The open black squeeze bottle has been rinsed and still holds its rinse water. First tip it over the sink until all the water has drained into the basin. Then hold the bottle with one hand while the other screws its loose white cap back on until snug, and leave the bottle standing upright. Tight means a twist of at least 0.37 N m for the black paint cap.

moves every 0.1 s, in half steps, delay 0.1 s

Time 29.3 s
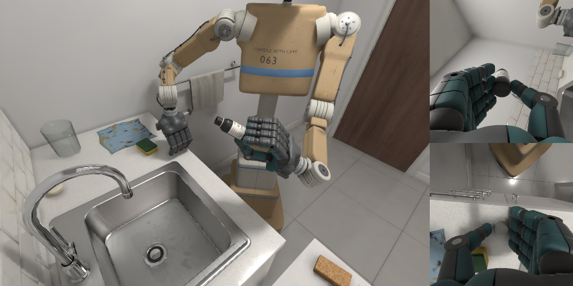C538 R453663447500600500569500428037t500467680i543530683m514530683r486530683l457530683e445593530 L528596374413452512456586526030t500532680i543476683m514476683r486476683l457476683e613612443

Ri500496500m500496500r500496500l500496500
Ri500496500m500496500r500496500l500496500 Lt500483495m500510497r500510497
Rt500504500i500496500m500496500r500496500l500496500
Rt500504500i500496500m500496500r500496500l500496500
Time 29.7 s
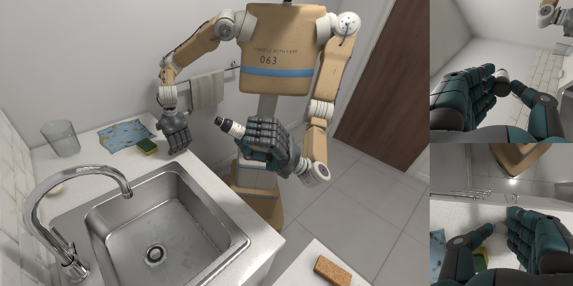C538 R453663447500600500569500428030t500470680i543525683m514525683r486525683l457525683e445593530 L528596374413452512456586526030t500532680i543476683m514476683r486476683l457476683e613612443

Ri500496500m500496500r500496500l500496500
Rt500504500i500496500m500496500r500496500l500496500
Rt500499500i500496500m500496500r500501500l500496500
Ri500495500m500495500l500495500
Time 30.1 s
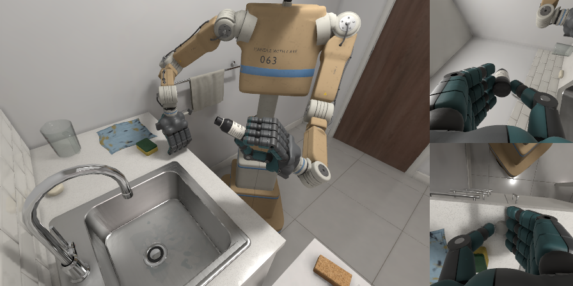C538 R453663447500600500569500428023t500472680i543521683m514521683r486521683l457521683e445593530 L528596374413452512456586526030t500532680i543476683m514476683r486476683l457476683e613612443

Rt500499500i500495500m500499500l500495500
Ri500495500m500501500l500495500
Ri500495500m500501500l500495500
hold
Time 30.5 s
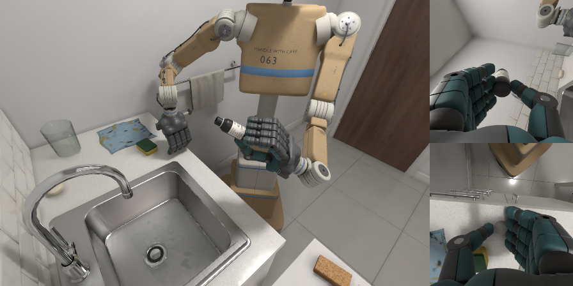C538 R453663447500600500569500428024t500470680i543520684m514520684r486520684l457520684e445593530 L528596374413452512456586526030t500532680i543476683m514476683r486476683l457476683e613612443

hold
hold
Ri500494500l500494500
hold
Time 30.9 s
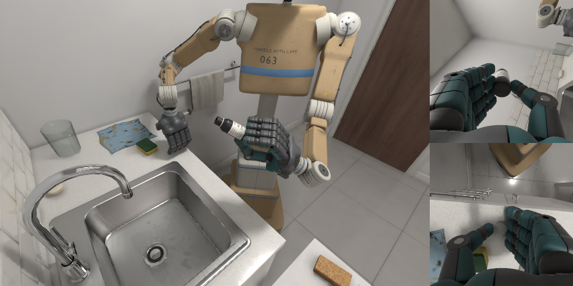C538 R453663447500600500569500428023t500470680i543520684m514520684r486520684l457520684e445593530 L528596374413452512456586526030t500532680i543476683m514476683r486476683l457476683e613612443

Rt500501500i500499500m500499500r500499500l500499500
Rt500505499i500498499m500498499r500498499l500498499
Rt500508498i500496499m500496499r500496499l500496499
Rt500509497
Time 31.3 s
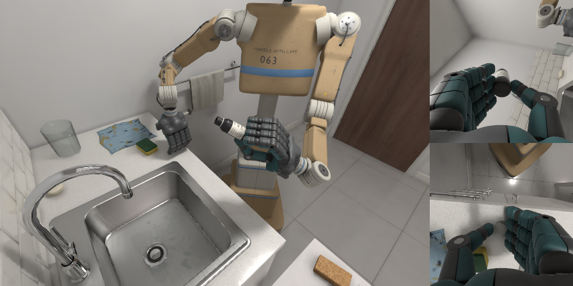C538 R453663447500600500569500428023t500471680i543519684m514519684r486519684l457519684e445593530 L528596374413452512456586526030t500532680i543476683m514476683r486476683l457476683e613612443

Ri500496499m500496499r500496499l500496499
Rt500509498
Rt500508498
hold
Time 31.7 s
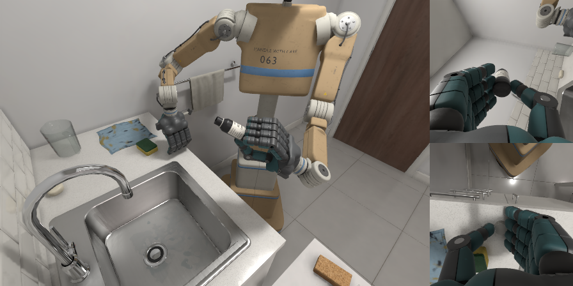C538 R453663447500600500569500428021t500472680i543519684m514519684r486519684l457519684e445593530 L528596374413452512456586526030t500532680i543476683m514476683r486476683l457476683e613612443

hold
hold
hold
R503498501
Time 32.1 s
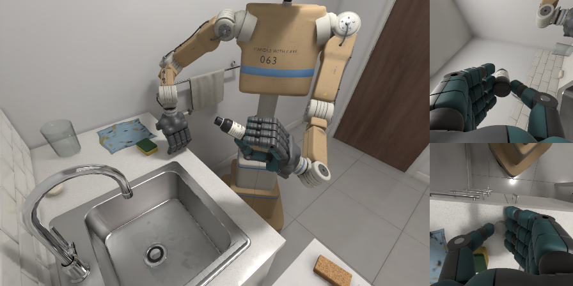C538 R453663447500600500569500428021t500472680i543519684m514519684r486519684l457519684e445593530 L528596374413452512456586526030t500532680i543476683m514476683r486476683l457476683e613612443

hold
hold
R501476496500498500500
R502450487500492500500
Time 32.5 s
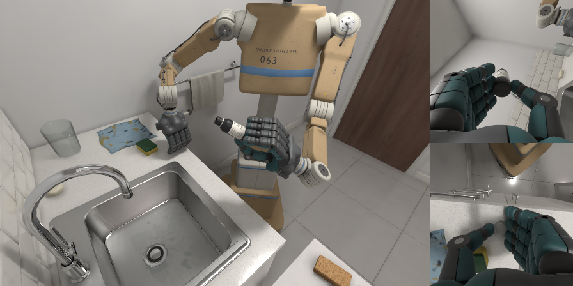C538 R453663446500600500569500428021t500472680i543518684m514519684r486519684l457518684e445593530 L528596374413452512456586526030t500532680i543476683m514476683r486476683l457476683e613612443

R513426470502478499500
R526414459506466498500
R535410449505454496500
R538414446504446494500
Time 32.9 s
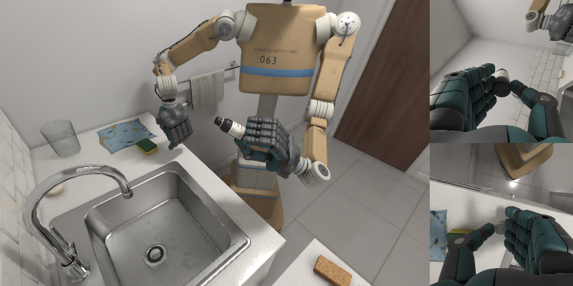C538 R457645438501600502584500446021t500472680i543519684m514519684r486519684l457518684e439588517 L528596374413452512456586526030t500532680i543476683m514476683r486476683l457476683e613612443

R538418446499440492500
R536418447494436489500
R530420447487436488500
R525420446480436486500
